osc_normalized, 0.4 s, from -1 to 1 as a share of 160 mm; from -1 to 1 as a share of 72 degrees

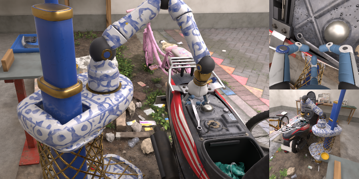R 348 -306 40, 27 24 -93, -71 -60 -36, 30, tips 0 -23 133, 20 12 133, -20 11 133. Base. Camera -671 -775 705, 68 55 -49, 64 -76 3

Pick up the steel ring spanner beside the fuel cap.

[-0.001, 0.003, -0.076, 0.000, 0.000, 0.000, 0.58, 0.000, 0.000, 0.000, 0.000, 0.000, 0.000, 0.000, 0.000, 0.000, 0.000, 0.000, 0.000]
